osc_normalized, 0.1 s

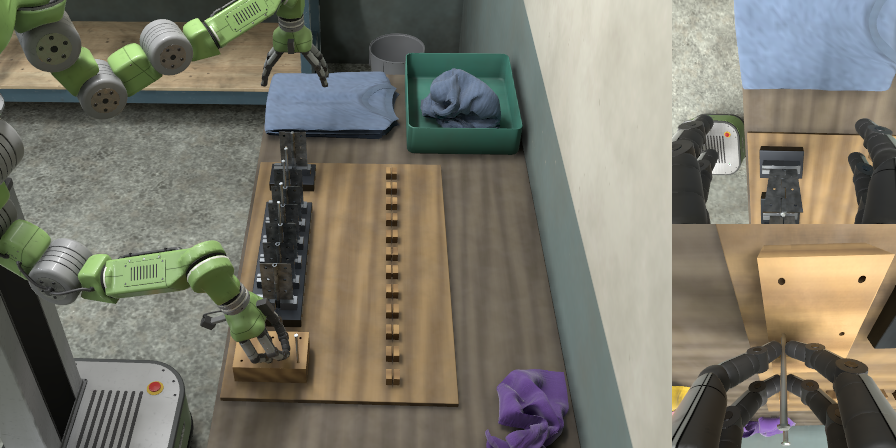R 569 -273 89, 42 0 -91, -1 100 0, 1, tips 18 -9 146, 18 9 146, -18 6 146, -18 -7 146. L 549 478 218, 0 7 -100, 100 0 0, 126, tips 19 74 146, 18 -74 147, -18 -74 146, -18 74 147. Base. Camera 751 -1300 1369, -4 73 -68, 100 5 -2

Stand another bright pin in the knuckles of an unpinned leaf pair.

[0.001, 0.001, 0.014, 0.000, 0.000, 0.000, 1.00, 0.000, 0.000, 0.000, 0.000, 0.000, 0.000, 0.000, 0.000, 0.000, 0.000, 0.000, 0.000, 0.000, 0.000, 0.000, 0.000, 0.000, 0.000, -1.00, 0.000, 0.000, 0.000, 0.000, 0.000, 0.000, 0.000, 0.000, 0.000, 0.000, 0.000, 0.000, 0.000, 0.000, 0.000]
